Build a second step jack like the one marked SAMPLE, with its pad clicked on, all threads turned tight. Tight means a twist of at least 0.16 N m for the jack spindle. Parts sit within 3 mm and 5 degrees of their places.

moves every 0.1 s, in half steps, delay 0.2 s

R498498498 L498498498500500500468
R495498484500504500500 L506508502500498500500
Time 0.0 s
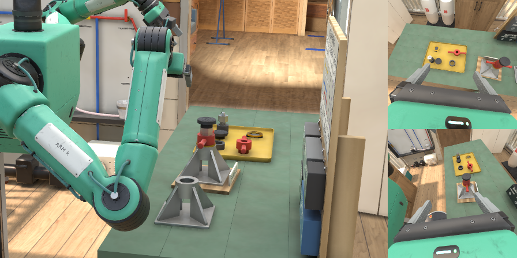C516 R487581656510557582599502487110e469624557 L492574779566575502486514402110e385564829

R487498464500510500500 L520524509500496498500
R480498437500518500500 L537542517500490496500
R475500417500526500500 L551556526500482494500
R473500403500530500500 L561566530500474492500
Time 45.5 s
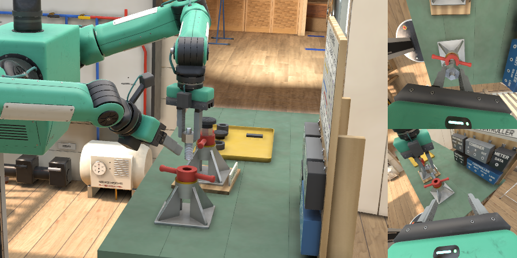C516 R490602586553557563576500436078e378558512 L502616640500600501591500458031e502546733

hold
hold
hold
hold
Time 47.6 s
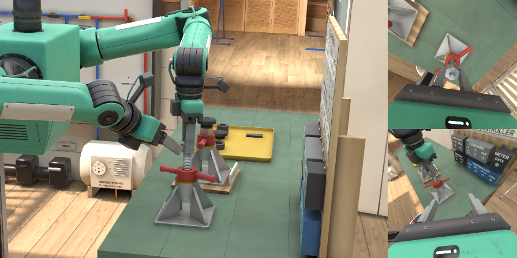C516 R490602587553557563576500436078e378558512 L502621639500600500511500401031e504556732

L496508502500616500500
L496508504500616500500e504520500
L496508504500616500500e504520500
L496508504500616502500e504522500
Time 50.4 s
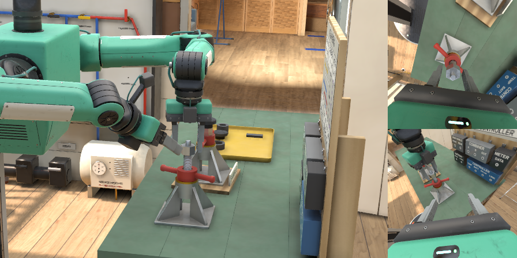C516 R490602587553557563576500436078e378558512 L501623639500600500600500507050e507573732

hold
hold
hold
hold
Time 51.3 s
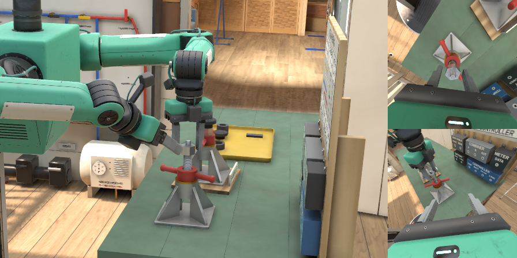C516 R490602587553557563576500436078e378558512 L502622639500600500588500547050e507572732

L498498502498388500500e498488498
L498498502498388498500
L498498502500388498500
L496498502498388500500
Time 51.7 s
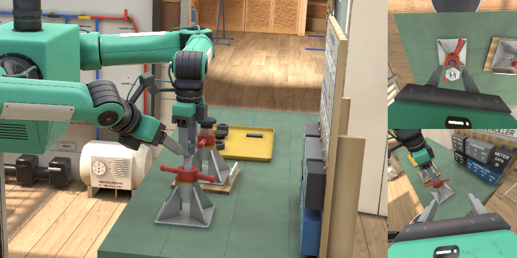C516 R490603587553557563576500436078e378558512 L502623639500600500525500597050e507570732

L498498502498386500500
L498498502498386498500
L498498502500388498500
L498498502500388500500
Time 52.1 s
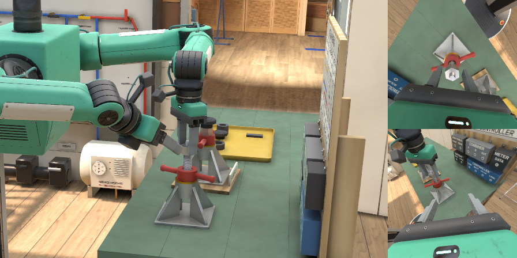C516 R490602587553557563576500436078e378558512 L501622639500600500446500584050e506568732

L498498502498388500500
L498498502498388498500e498484498
L498498502500388498500
L498498502500388500500
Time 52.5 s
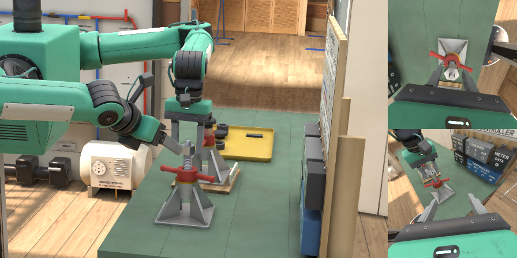C516 R490602587553557563576500436078e378558512 L501622639500600500402500518050e506566732

L500500502498388500500
L500498502498386498500
L498498504500388498500e496478496
L498498504500388500500
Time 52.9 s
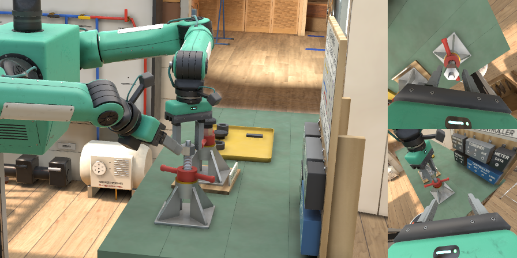C516 R490602587553557563576500436078e378558512 L502623639500600500420500440050e506562732

L498498502498388498500
L498498502498388498500
L498498502500388500500
L498498504500388500500
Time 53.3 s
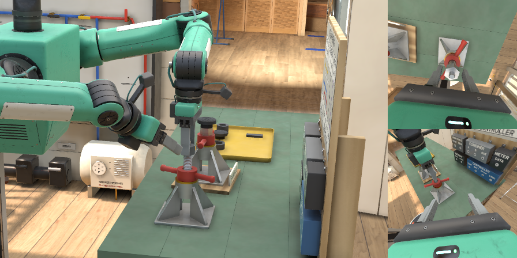C516 R490602587553557563576500436078e378558512 L501623639500600500489500401050e505558732

L498498504500394498469e494476496
L498498502498428498500
L498498502498472500500
L498500502500534502500
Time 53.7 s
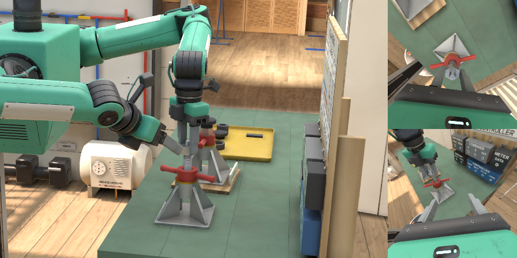C516 R490602587553557563576500436078e378558512 L501622639500600500562500421032e504554731

L498502502500584500500
L498502502500606500500
L498504502502610500500
L498504500502612500500
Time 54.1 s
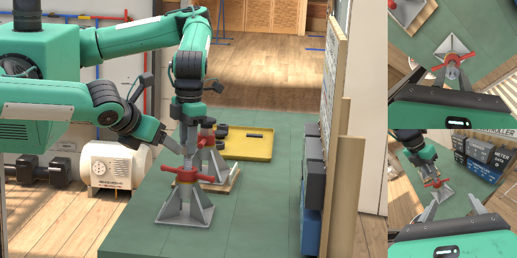C516 R490602587553557563576500436078e378558512 L501623639500600500533500406031e504555731

L498506500502614502500
L498506500500614502500
L498506502500612502500
L496506500500612502500
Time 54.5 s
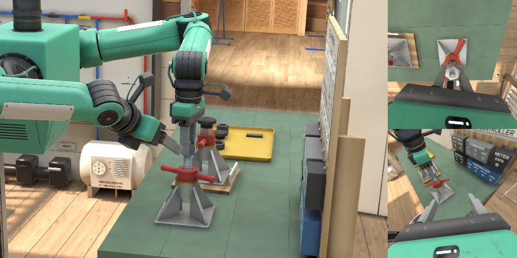C516 R490602587553557563576500436078e378558512 L502623639500600500455500411031e505559732

L496506500500614500500
L496506500500614500500
L496506502502612502500
L496506500502612502500
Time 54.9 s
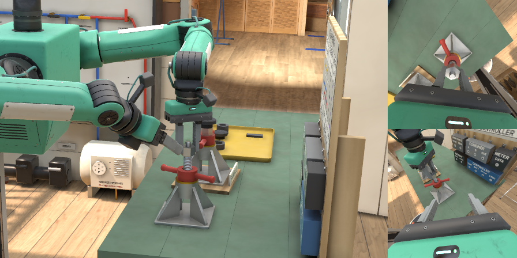C516 R490602587553557563576500436078e378558512 L502623639500600500404500472031e506563732

L496508502500614502500
L496508502500614502500e502514500
L496508502500612502500
L496506502502612500500
